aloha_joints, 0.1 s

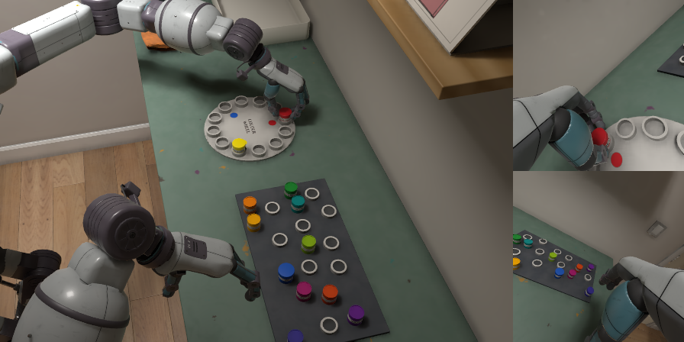R joints 100 60 -34 123 -115 101 -135, 680 -306 227, 0 0 -100, 100 0 0, 119, tips 21 -14 152, 30 130 154, 6 130 155. L joints 114 57 -75 92 64 -63 33, 883 351 48, 1 0 -100, -100 9 -1, 28, tips 22 -34 153, 34 -82 154, 9 -82 154. Torso joints 278. Base. Camera 732 -805 1088, 4 67 -74, 100 -6 0
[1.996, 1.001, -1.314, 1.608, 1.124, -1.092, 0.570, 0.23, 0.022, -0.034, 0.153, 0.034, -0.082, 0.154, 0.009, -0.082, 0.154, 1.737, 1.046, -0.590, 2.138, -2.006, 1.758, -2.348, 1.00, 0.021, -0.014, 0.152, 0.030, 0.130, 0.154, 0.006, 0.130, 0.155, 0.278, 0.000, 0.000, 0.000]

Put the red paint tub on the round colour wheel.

[1.996, 1.001, -1.314, 1.607, 1.124, -1.092, 0.570, 0.24, 0.022, -0.033, 0.153, 0.034, -0.083, 0.154, 0.009, -0.083, 0.154, 1.737, 1.046, -0.591, 2.138, -2.006, 1.759, -2.348, 1.00, 0.021, -0.014, 0.152, 0.030, 0.130, 0.154, 0.006, 0.130, 0.155, 0.278, 0.000, 0.000, 0.000]
